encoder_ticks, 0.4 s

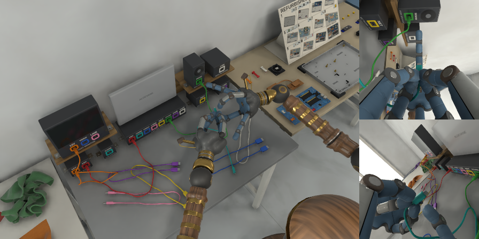R joints 57 20 -66 98 102 -62 106, 686 -14 189, 28 96 3, 2 2 -100, 25, tips 0 -22 163, 146 0 158, 0 22 162, -145 0 159. L joints 77 42 -114 117 41 -5 -140, 668 12 187, 67 -75 0, 51 46 73, 3, tips 0 11 177, 9 0 177, 2 -12 178, -11 2 178. Torso joints 351. Base. Camera 87 520 1184, 52 -31 -80, -56 -83 -5
2698,2272,1298,3159,3211,1343,3249,25,0,-22,163,146,0,158,0,22,162,-145,0,159,2927,2527,748,3377,2514,1994,452,3,0,11,177,9,0,177,2,-12,178,-11,2,178,351,0,0,2048

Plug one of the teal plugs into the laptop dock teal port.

2745,2342,1237,3247,3064,1304,3428,24,0,-21,162,145,0,158,0,21,161,-146,0,158,2968,2528,763,3397,2438,1891,409,0,0,-3,168,-14,0,162,0,13,161,14,0,161,352,0,0,2048
